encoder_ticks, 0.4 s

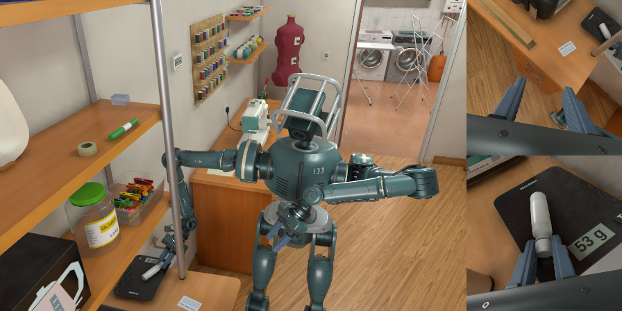R joints 39 89 -118 107 -50 -57 -25, 276 -533 33, 77 -33 -54, -40 -92 -1, 21. L joints 124 25 -108 124 -92 42 -132, 372 -54 360, 30 -52 -80, -85 -52 2, 50. Torso joints 437. Camera 1233 44 1151, -85 -23 -48, -26 96 0
2497,3057,705,3265,1474,1399,1765,21,3456,2332,819,3462,999,2525,541,50,437

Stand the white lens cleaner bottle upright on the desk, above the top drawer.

2503,3121,719,3313,1454,1456,1747,17,3456,2332,819,3463,999,2525,541,50,437
